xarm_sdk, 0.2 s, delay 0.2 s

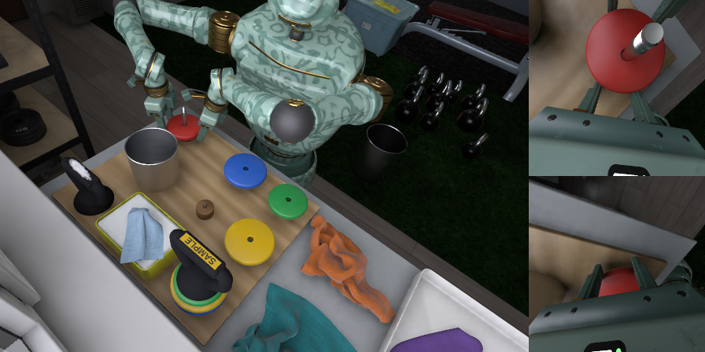R 382 -278 42, -5 12 -99, -92 -39 0, 52. L 336 -172 39, 11 -26 -96, -92 -40 1, 51. Base. Camera 941 297 782, -59 -22 -77, -51 85 15
right.set_servo_cartesian([381.5, -278.5, 42.2, 180.0, 7.6, -67.0])
right.set_gripper_position(398)
left.set_servo_cartesian([335.7, -171.8, 39.3, 179.7, -16.3, -66.6])
left.set_gripper_position(398)
base.move(0.0, 0.0, 0.0)

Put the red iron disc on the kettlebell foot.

right.set_servo_cartesian([383.0, -282.7, 43.1, 179.8, 8.7, -67.0])
right.set_gripper_position(387)
left.set_servo_cartesian([334.4, -167.7, 42.2, 179.7, -17.4, -66.6])
left.set_gripper_position(387)
base.move(0.1, 0.0, 0.0)
